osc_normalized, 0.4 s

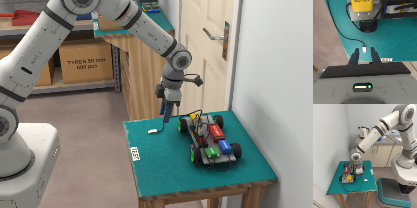R 518 246 72, -19 2 -98, 23 -97 -6, 35. Camera 527 -893 784, -3 86 -50, 100 3 -1

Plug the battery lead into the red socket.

[-0.080, 0.036, -0.071, -0.145, 0.293, 0.045, 0.37]
